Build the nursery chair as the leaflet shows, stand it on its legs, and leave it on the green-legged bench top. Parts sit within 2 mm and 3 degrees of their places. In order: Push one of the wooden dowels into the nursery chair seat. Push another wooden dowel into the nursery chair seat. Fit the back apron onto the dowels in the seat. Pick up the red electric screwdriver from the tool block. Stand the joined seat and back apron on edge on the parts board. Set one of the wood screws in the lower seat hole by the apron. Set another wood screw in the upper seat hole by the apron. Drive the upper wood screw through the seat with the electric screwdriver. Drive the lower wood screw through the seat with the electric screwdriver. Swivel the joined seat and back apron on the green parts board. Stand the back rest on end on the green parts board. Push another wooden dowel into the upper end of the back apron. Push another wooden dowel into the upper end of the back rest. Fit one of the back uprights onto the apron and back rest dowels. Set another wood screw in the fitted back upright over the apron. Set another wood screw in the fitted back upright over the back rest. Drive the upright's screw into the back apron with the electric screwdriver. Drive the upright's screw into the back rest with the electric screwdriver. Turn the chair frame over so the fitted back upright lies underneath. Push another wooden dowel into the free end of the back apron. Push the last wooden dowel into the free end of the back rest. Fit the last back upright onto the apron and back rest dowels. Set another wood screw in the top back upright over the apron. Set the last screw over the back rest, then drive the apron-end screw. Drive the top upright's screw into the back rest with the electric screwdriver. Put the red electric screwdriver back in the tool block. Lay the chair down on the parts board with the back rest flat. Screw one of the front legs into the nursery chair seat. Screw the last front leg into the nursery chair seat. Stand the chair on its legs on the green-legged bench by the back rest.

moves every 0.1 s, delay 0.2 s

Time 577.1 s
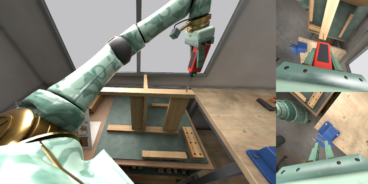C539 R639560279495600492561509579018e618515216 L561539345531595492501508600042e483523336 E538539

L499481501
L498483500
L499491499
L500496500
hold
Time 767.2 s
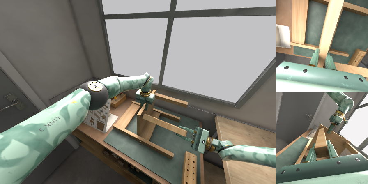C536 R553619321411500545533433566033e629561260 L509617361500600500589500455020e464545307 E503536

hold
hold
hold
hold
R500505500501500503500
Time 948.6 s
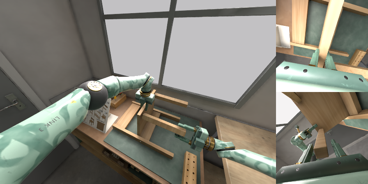C536 R552619321410501545487595472060e629574246 L509617361500600500589500455020e464545307 E503536

R499499499553500473500e497508494
R500499499552500473500
R500499500549500475460
R500500499532500484460
R500500499512500494460
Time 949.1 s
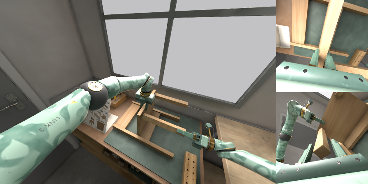C536 R552619321411501545531573561060e628579242 L509617361500600500589500455020e464545307 E503536

R500500499502500499469
R500499500496500502500
R500499500479500511500
R500499500459500521500
R500499500450500526500
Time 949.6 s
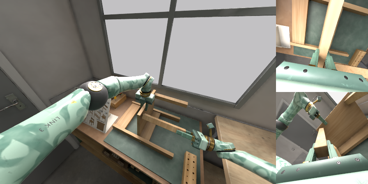C536 R552619321411500545535561570032e627581241 L509617361500600500589500455020e464545307 E503536

R500499500448500527500e504489510
R500500500447501527500
R501500500447500527500
R501500501448500526500
R501500500447500526500
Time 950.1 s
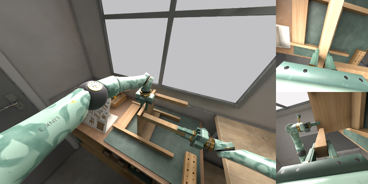C536 R552619321410500544494599490032e629576245 L509617361500600500589500455020e464545307 E503536

R500501500447501526500
R500501500447500526500e501490509
R500501500447500526500
R500501500447500526500
R500502500447500526500
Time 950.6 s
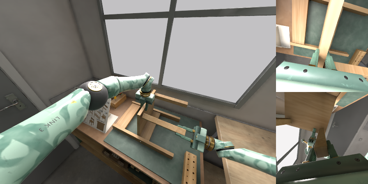C536 R552619321410499544459538417032e629572249 L509617361500600500589500455020e464545307 E503536

R500502500447500527500
R500502499447500527500
R500501499447499526500e500490510
R500501499447499527500
R499501498448499527500
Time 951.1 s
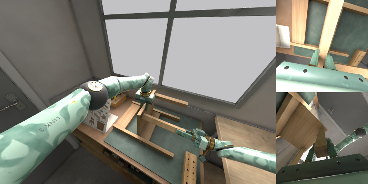C536 R552619322411499545466437431032e629569253 L509617361500600500589500455020e464545307 E503536

R499501498448499527500
R499500498448499527500
R499500498447499527500e498491511
R499500498451499526528
R499500499469500517500
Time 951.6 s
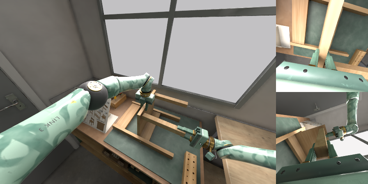C536 R552619322411500545508402516032e629565257 L509617361500600500589500455020e464545307 E503536

R500499499488500506500
R500499499
hold
hold
R500499500521500489500
